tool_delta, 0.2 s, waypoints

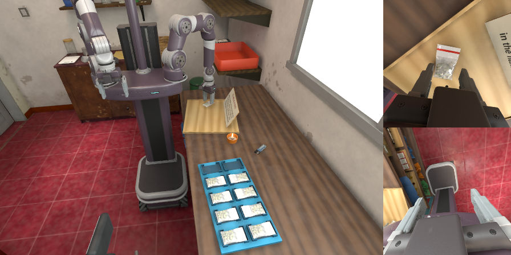R -375 461 866, 0 100 0, -100 0 -10, 94. L 85 738 1252, 0 100 0, 67 0 -74, 54. Base. Camera 785, -3 61 79, 100 4 0

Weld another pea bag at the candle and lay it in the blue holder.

R500500500 L497497510500500500500 B500500500
